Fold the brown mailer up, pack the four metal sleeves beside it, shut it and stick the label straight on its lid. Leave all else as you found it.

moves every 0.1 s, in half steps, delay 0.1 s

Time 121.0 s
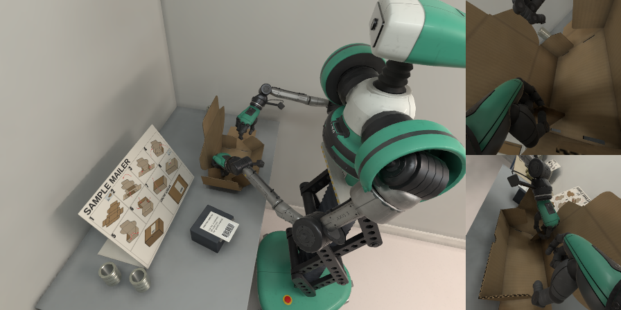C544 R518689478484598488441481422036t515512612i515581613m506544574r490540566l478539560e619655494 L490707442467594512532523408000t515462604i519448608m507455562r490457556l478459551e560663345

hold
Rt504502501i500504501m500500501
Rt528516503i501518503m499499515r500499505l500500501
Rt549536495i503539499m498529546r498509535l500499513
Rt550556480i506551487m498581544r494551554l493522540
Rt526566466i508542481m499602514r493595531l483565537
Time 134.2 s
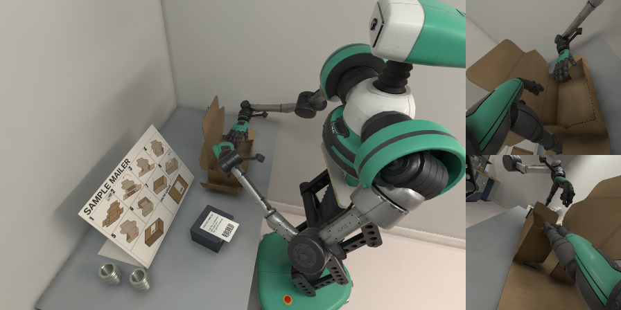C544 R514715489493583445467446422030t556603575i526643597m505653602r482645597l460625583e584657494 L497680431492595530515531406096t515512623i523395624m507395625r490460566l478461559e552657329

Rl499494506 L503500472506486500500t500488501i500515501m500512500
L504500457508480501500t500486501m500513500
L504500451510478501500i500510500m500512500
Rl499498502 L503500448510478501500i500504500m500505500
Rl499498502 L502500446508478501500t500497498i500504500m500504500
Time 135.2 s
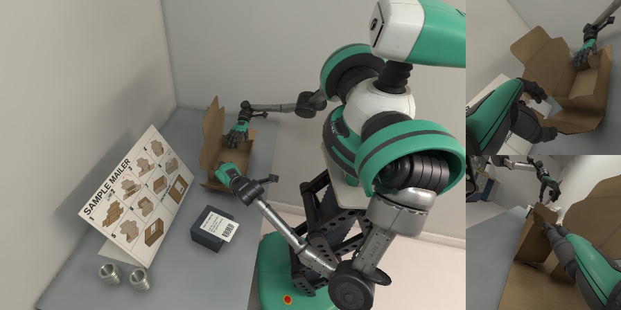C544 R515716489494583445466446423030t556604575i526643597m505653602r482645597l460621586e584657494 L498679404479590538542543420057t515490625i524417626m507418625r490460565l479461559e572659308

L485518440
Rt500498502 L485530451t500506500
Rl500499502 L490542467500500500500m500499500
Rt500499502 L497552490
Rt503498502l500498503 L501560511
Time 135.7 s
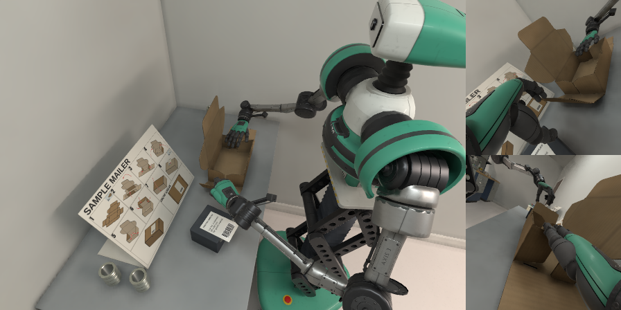C544 R515716489494583445466446423030t555603575i526643597m505653602r482645597l460624584e584657494 L495687392479590539543544421062t515492625i524415626m507414626r490460566l479461559e576655299

Rt503498501 L504548525502500501500
Rt500499501l499498503 L507526534507500504500
Rt500499501 L505504540514508507500i501499500
Rt503499501 L498488542520516511500
Rl499496505 L496484543523520512500
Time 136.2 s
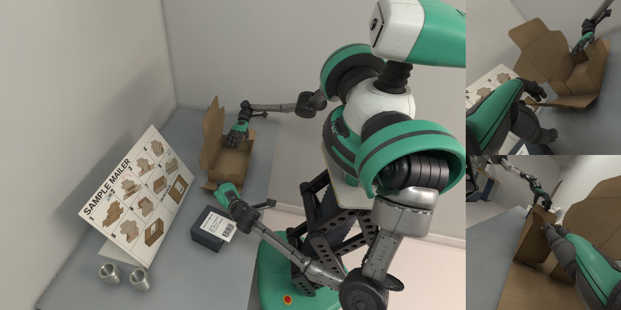C544 R514715489493583445467446422030t556603575i526643597m505653602r482645597l460625583e584657494 L496694399478586547538552423062t515492624i524415626m507415626r490460566l479461559e577658303

Rt502499501l499496505 L496486547526522511500
Rt497500501l499495505 L496490549526522509500
L496496554525522508500
Rt497500502 L498500556523522508500
Rt500499502l500497503 L499502559521524505500
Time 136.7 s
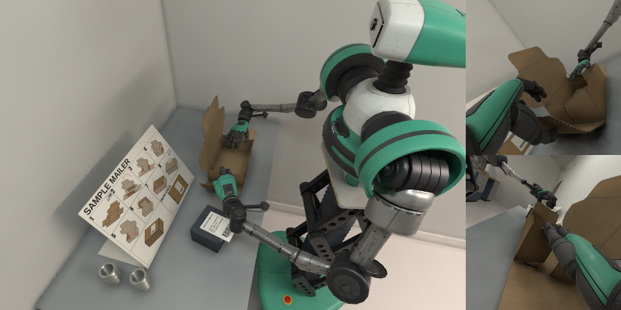C544 R515716489493583445467447422029t555604574i526643597m505653602r482645597l460622586e584657494 L496691413482570569518571432063t515492624i524414626m507415626r490460566l479461559e575664315

Rl500496503 L500506557518524502500
Rt499499502l500497503 L500506557512522502500t501497500
L499504552504520501500
Rl499499501 L500502549496518501500
Rt499499502l499499502 L501506547488518498500
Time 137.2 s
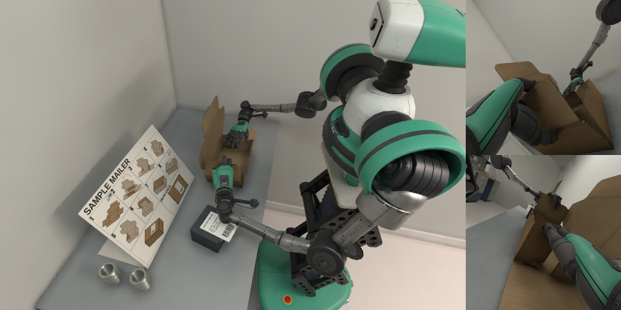C544 R515716489494583445466447422029t553604575i526643597m505653602r482645597l460621586e584657494 L497690428495562579503579438067t515495624i524412625m507415626r490460566l479461559e566665331

L501508547484518499500i500502500m500501499
L500508536485512499500t500491500i500505500m500503499r500500499l500500499
L499510516492506499500i499507500m500504499r500500498l500500498
Rt500500501 Li499506501m500503500r500500497l500500497
Lr500500497
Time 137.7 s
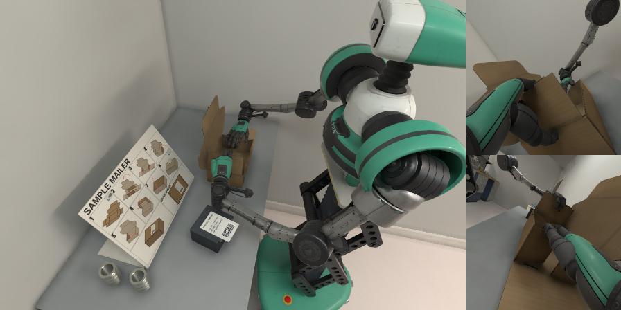C544 R515716489494583445466447422029t553604575i526643597m505653602r482645597l460623585e584657494 L498690435504569572496572431065t515495624i524412624m507418624r490460564l479461558e558662336

Rt501499500l500497503 Lt500491500r500500497l501499498
Rt502499500 Lt500493501i499505501m500499501r500500497l501499498
Rt503499500 L497506501t499494500i499504500m500498500r500499498l500499498
Rl500497503 L496502499t499495500l500500499
Rl500497504 L496498492t500492500i500505501m499500500
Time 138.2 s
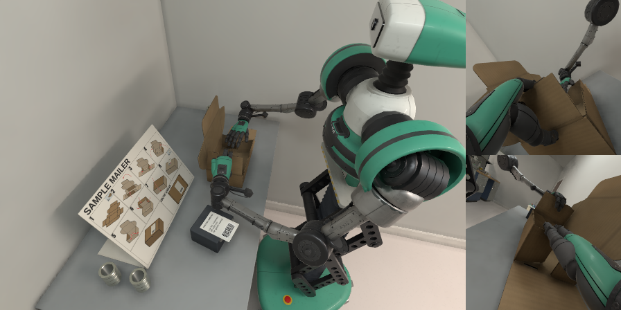C544 R515716489494583445466447422029t555604574i526643597m505653602r482645597l460622586e584657494 L498690435504569572496572431065t515495624i524411625m507417625r490460560l479459554e557662336

Rl500497504 L493494485m500501500r499499500
Rt501499501l500497503 L491490476t500495500i500502500e497496478
Rl500498503 L491488471t500498500m500499500
Rt501499501 L490484469t500497500i499502500m500501500r500500501l500500501
Rl499498502 L490482467t500503500i500499500m500497500r500501506l500501505
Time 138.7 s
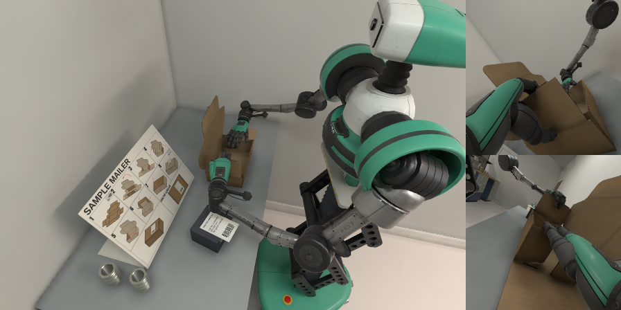C544 R514716489493583445467446422029t557604574i526643597m505653602r482645597l461624585e584657494 L496687429504569572496572431058t515490624i524415625m506417625r490459560l479460554e557661332

Rt500499501 L489480464t500503500
Rl499494506 L493488478t500503500i500499500l501501503
Rt498500501l499496504 Ll501500501
R504518499t499500501l499497503
Rl498498502
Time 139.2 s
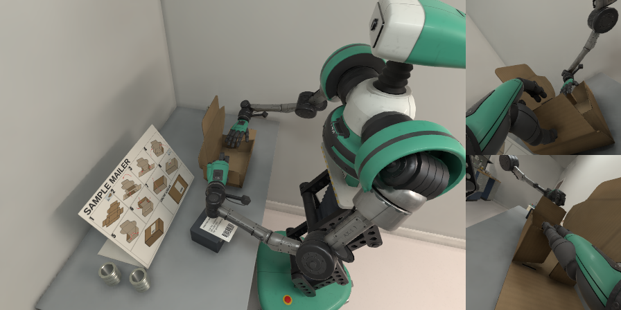C544 R514715489492584446468446422030t557603575i526643597m505653602r482645597l461622586e584657494 L495684423504569572496572431062t515492624i524415625m506415625r490460566l479461559e557660328

R499502502500500500500t498500501l498498501
Rl498498501
Rt498500500l499499500
R500504500t498501500l500500498 L500500500
Rt499500500l500501497
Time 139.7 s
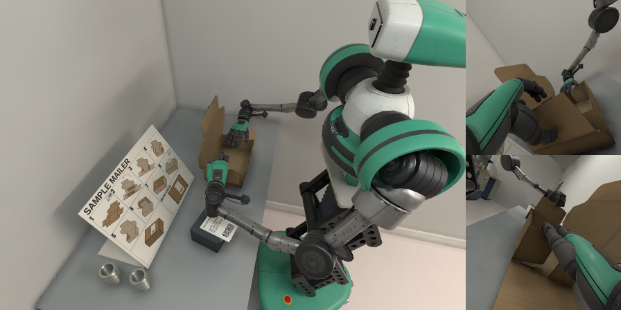C544 R514715490491584446469446422030t555603575i526643597m505653602r482645597l459620589e585657494 L494684424504569572496572431062t515492624i524415625m506415625r490460566l479461559e557660328

Rl500501496
Rt498501500l500502495
Rt500500499l500501496
Rl500502496
Rt498500500l500501499 L499498497
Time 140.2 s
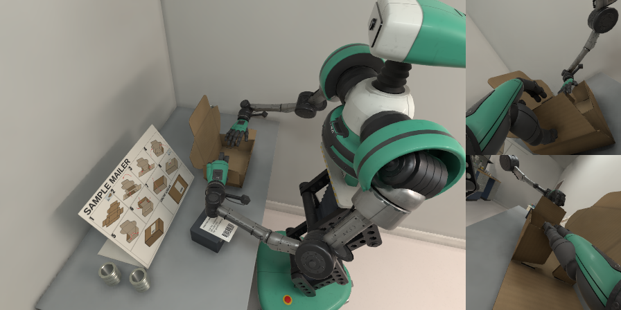C544 R514715490492584446468446422029t555604574i526643597m505653602r482645597l459622584e584657494 L494684423504569572496572431062t515492624i524415625m506415625r490460566l479461559e557660327

Rt502499500l501501500 L497492484
Rl501500501 L495484471
Rt502499501 L493478458498498499500
Rt495501502l501499502 L492476449497496501500
Rt500500501 L497476440494490500500
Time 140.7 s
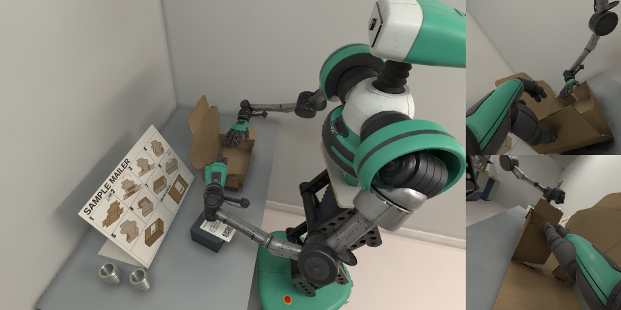C544 R514715490492584446468446422030t556603574i526643597m505653602r482645597l460624583e584657494 L493681416503570571497571430062t515492624i524415625m506415625r490460566l479461559e558660324

Rt499500501l500499502 L502476437488484498500
Rt499500501l500499502 L504484438487482500500
Rl500499502 L499494441489484501500
Rt498500500l500499502 L494508443490486499500e522484455
Rt497501500 L492514449491486497500
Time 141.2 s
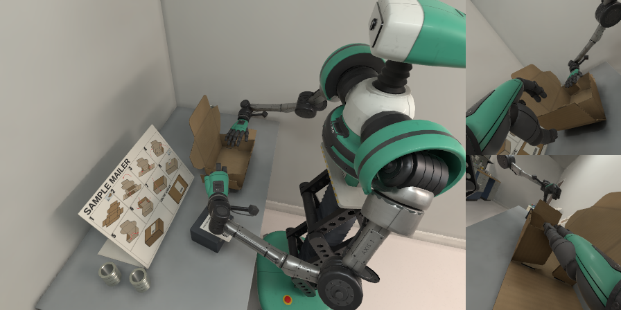C544 R514715490492584446468446422029t554604575i526643597m505653602r482645597l460624584e584657494 L493677399494576564507564424062t515492624i524415625m506415625r490460566l479461559e565657309

Rl500498502 L493512470
Rt499500500l500498503 L497504490498498499500
Rt499500500
Rt499500500
Rt501500500l499499501
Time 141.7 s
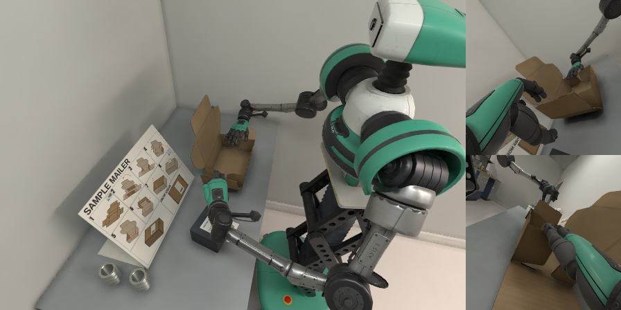C544 R514715490491584446468446422029t552604574i526643597m505653602r482645597l461624585e585657494 L491679394491579561512562422062t515492624i524415625m506415625r490460566l479461559e567655304

Rl499498502
L501488522496500501500t500494500i500506500m500505500
Rt499500500l499499501 L505464559486500504500t500488500i500511500m500511500
Rl500499501 L508454587479500506500t500488500i500512500m500512500
L507460597477502507500t500489500i500507500m500510500
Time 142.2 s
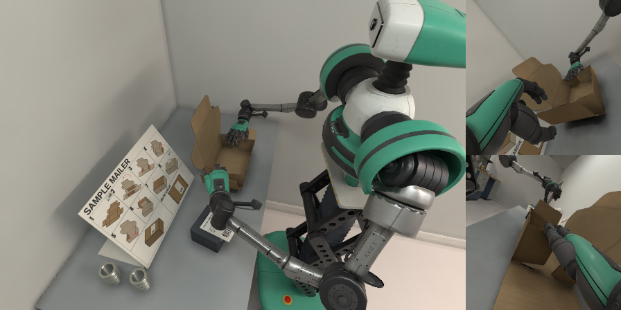C544 R514715490491584446468446422029t553604574i526643597m505653602r482645597l460623585e585657494 L492674402490582556510557418047t515484624i524422625m506422625r490460566l479461559e564654304

L500478597476502509500t501493499i500504499m500503499r500500499
Rt501500501 L495496595473504510500t500501500i500502500m500501500r501500500
L490522592471506511500t500499500i500503500m500502500r500500501
Rt499500501l499499501 L485548588470508513500t501490498i500505499m500506499r500500499l500500499
Rt497500501 L483562574472510514500t500499500i500501500m500501500r499500500l500500501
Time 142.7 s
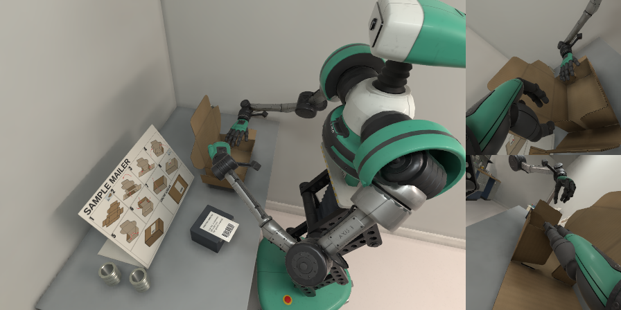C544 R514715490491584446468446422029t554604574i526643597m505653602r482645597l460623585e585657494 L491676428484593532502533406030t515476624i524430625m506431625r490460566l479461559e545650323

L484566554479508512500t500494499i500503500m500503500r500500499l500500499
Rt498500500 L487564532486506510500t499504501i500498501m500498501r500500501l500500501
L492558516491506508500
L497540508496504505500
Rl500499501 L499520504
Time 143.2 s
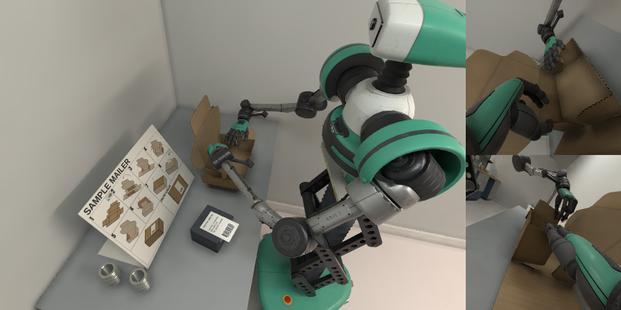C544 R514715490491584446468446422029t551605574i526643597m505653602r482645597l460623585e585657494 L488690437478595522494521402030t515475624i524430625m506431625r490460566l479461560e542650334

Rt501500500 L499506502499500502500
hold
hold
Rt499500501 L496502488500506500500
L495506477500512500500
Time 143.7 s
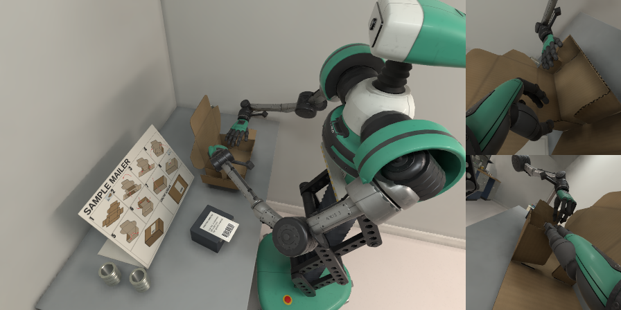C544 R514715490491584446468446422029t553605574i526643597m505653602r482645597l460623585e585657494 L488691437477595522493521402031t515476624i524430625m506430625r490460566l479461560e543650335

L494510479501510498500
L498514489501506498500
L499520496
Rt499500500 L500524500
L499530502
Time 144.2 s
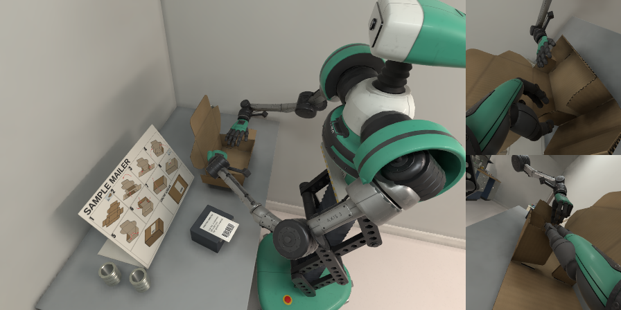C544 R514715490491584446468446422029t552605574i526643597m505653602r482645597l460623585e585657494 L488696433479595523487521403031t515476624i524430625m506430625r490460566l479461560e543651333

L498532499
L500520500
hold
L499500502
hold
Lt500498500i500503500m500502500
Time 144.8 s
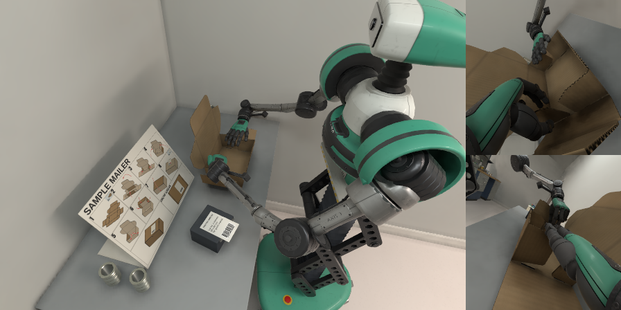C544 R514715490491584446468446422029t552605574i526643597m505653602r482645597l460623585e585657494 L488700433479595523487521403031t515476624i524430625m506430625r490460566l479461560e544652335

Rl500500501 Lt500496500i500505500m500505500
Lt500496500i500505500
Rl500499501 Lt500496500i500505500m500505500
Rl500498502 Lt500497500i500505500m500505500
Rl500496504 Lt500497500i500506500m500505500
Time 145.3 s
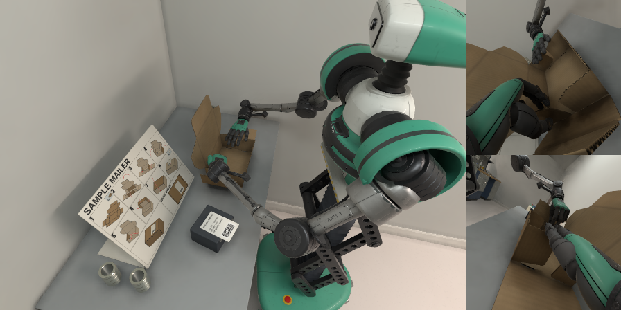C544 R514714490491584446469446422029t552605574i526643597m505653602r482645597l461623585e585657494 L488700433479595523487521403020t515471624i524436626m506436625r490460566l479461560e544652335

Rl499499500 Lt500497500i500506500m500505500
Rl498500498 Lt500497500i500506500m500505500
Rl498501497 Lt500496500i500506500m500505500
R501508498l498501497 Lt500496500i500506500m500505500
Rl498501497 Lt500496501i500506500m500499500
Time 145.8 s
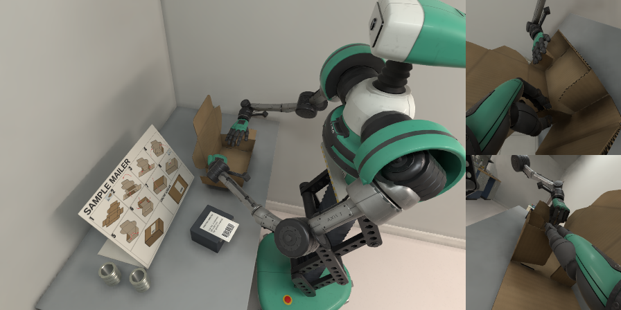C544 R514714490491584446469446422029t552605574i526643597m505653602r482645597l461622587e585657494 L488700433479595523487521403007t515466624i524445626m506443626r490460566l479461560e544652335

Rl498501497 Lt500496500m500499499
Rl498501497 Lt500495500
Rl498500497 Lt500494500
Rl498501496 Lt501493498i499506498m500503499r500500499l500500499
Rl499499498 Lt502481492i496513495m499509496r500500497l500500497
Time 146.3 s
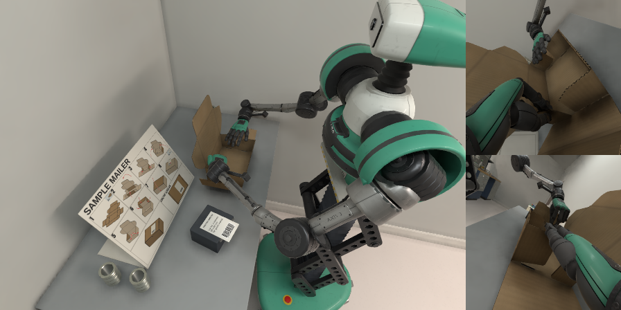C544 R514715490491584446469446422028t551605574i526643597m505653602r482645597l459623585e585657494 L488700433479595523487521403001t515461625i524449626m506442625r490460566l479461560e544652335

Rl500501498 Lt505470484i494519492m499515493l501500497
Rl501501500 Lt506467482i494518491m499515492r500500497
Rl501500502 Lt507467482i494518491m499514493r500500497l501499497
R500502500501500503500 L504500508
R497502501504502506500t500499502 L506500515500496500500t506467483r500500497
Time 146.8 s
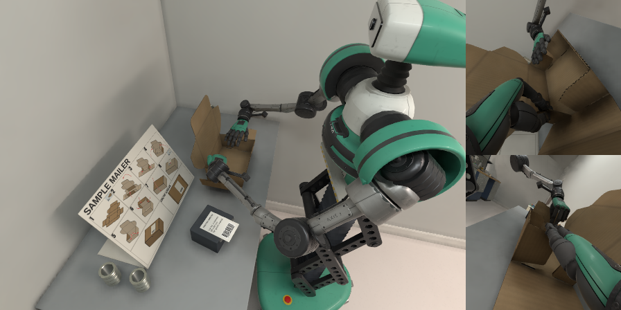C544 R514715490492584446468446422028t551605574i526643597m505653602r482645597l460624583e584657494 L487700433479595523487521403000t514460624i525451625m509446624r490460562l479460556e544652335

R497502501504504508500l501500501 L506502515500494500500t506467483r500500497l500500498
R499502502504504508500l501499502 L506502513499494502500
R499502504506502508500l500499501 L509506511499492502500r500499497l500500498
R497504503506502508500 L509508510500490500500
Rl500500499 L510512508500488500500
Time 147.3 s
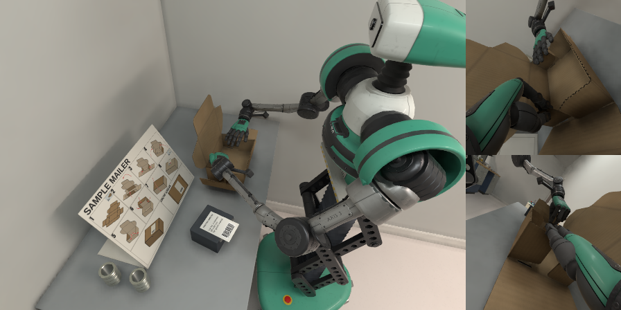C544 R513715490485585449470447421028t551605574i526643597m505653602r482645597l460622586e587657494 L489701437477595522493521402000t515460624i526451625m508447624r490460558l479460553e545653336

Rl500501499 L509514505500488500500t506467483i492519491r500499499l500499499
L506512502500492500500
L502506501
Lt507467482i493520490m497511494r499499499l500499499
hold
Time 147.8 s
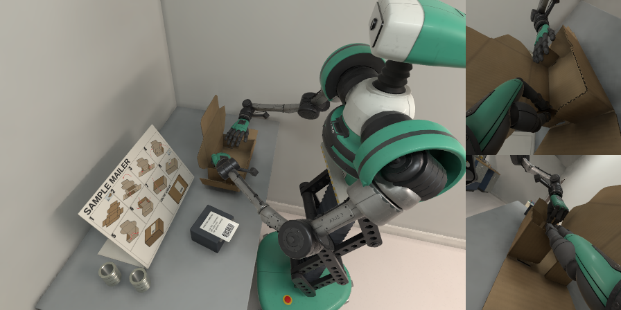C544 R513715491484585450470447421028t550605574i526643597m505653602r482645597l460623585e588658494 L491702437475595520500521402000t515460624i524450626m508447624r490458556l478459551e547655335

L500506500
L498510499
L499514497
L499516497
Rt501499501
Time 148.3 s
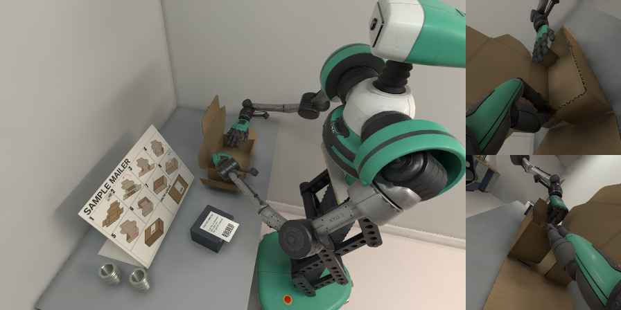C544 R513715491484585450470447421028t550605574i526643597m505653602r482645597l460623585e588658494 L491702438475595521500521402000t515459623i524449626m506446624r490458556l478458551e547655335

L496514499
hold
Lt508468483i493522489r500499500
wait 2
R497506501t501500500 L497516497
R495510502499502502500 L497518497
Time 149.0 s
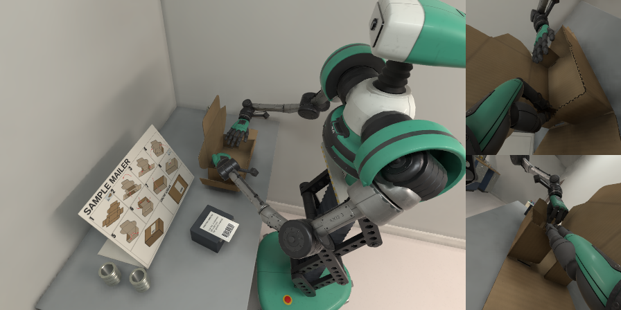C544 R513715491484585450470447421028t550605574i526643597m505653602r482645597l460623585e587658494 L491703438475594521500522402000t515459623i525449626m506446624r490457556l478458551e547655336

R493512502
R494510500502502501500 L497520497
R496510501t502498502
R498510499501500498500
R500512500 Lt505468483i493519491m499513493
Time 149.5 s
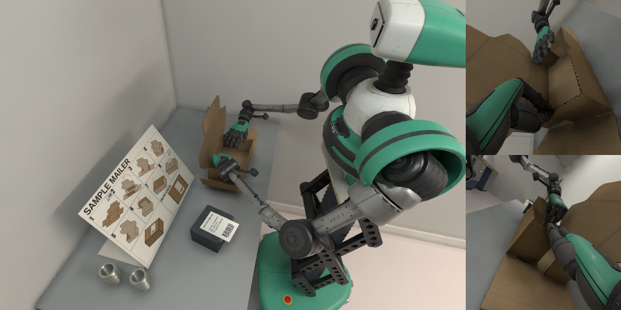C544 R512716491483585450469447421027t549607573i526643597m505653602r482645597l460623585e586658494 L491703438475594521500522402000t515459623i525449626m506446624r490457556l478458551e548655336

R500512500501500498500t502498503
R500514500501500498500
R503514499501500498500t502497504
R503514499501500496500
R503514499501500496500t502497505
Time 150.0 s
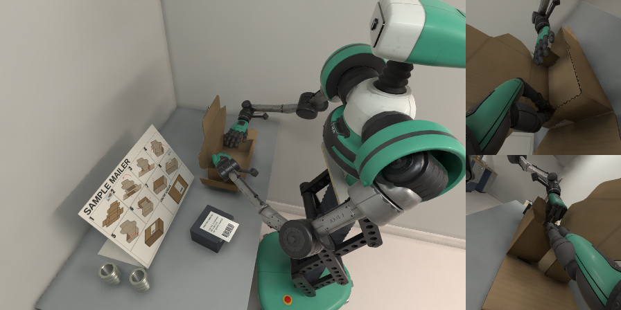C544 R512716491485585449468447422027t549607572i526643597m505653602r482645597l460623585e585657494 L491703438475594521500522402000t515459623i525449626m509447623r490457556l478458551e547655336

R503514499499500496500t502497505
R503516499t501497505l500499501
R501516498501500496500
R503516499501500496500
R503514499501500496500t500497505
